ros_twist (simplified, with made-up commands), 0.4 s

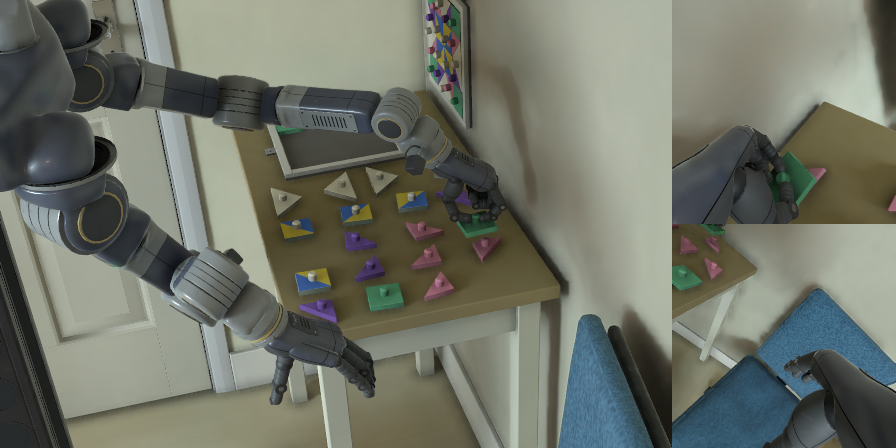R 342 -319 92, 0 0 -100, 100 0 0, 96, tips 15 -12 123, 21 106 124, 4 106 125, -13 107 122, -28 104 102. L 682 46 52, 5 -2 -100, -96 29 -5, 3, tips 18 -33 106, 18 -59 108, 7 -43 70, -10 -41 62, -22 -39 57. Base. Camera 226 -1346 1001, 13 83 -54, 97 -21 -9

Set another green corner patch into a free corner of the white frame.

right_twist: {linear: {x: 0.000, y: 0.000, z: 0.000}, angular: {x: 0.00, y: 0.00, z: 0.00}}
right_gripper: {position: 0.096}
right_thumb: {thumb_x: 0.000, thumb_y: 0.000, thumb_z: 0.000}
right_index: {index_x: 0.000, index_y: 0.000, index_z: 0.000}
right_middle: {middle_x: 0.000, middle_y: 0.000, middle_z: 0.000}
right_ring: {ring_x: 0.000, ring_y: 0.000, ring_z: 0.000}
right_little: {little_x: 0.000, little_y: 0.000, little_z: 0.000}
left_twist: {linear: {x: -0.038, y: 0.224, z: 0.001}, angular: {x: 0.02, y: 0.00, z: -0.02}}
left_gripper: {position: 0.002}
left_thumb: {thumb_x: 0.000, thumb_y: 0.000, thumb_z: 0.000}
left_index: {index_x: 0.000, index_y: 0.000, index_z: 0.000}
left_middle: {middle_x: 0.000, middle_y: 0.000, middle_z: 0.000}
left_ring: {ring_x: 0.000, ring_y: 0.000, ring_z: 0.000}
left_little: {little_x: 0.000, little_y: 0.000, little_z: 0.000}
cmd_vel: {linear: {x: 0.000, y: 0.000}, angular: {z: 0.000}}
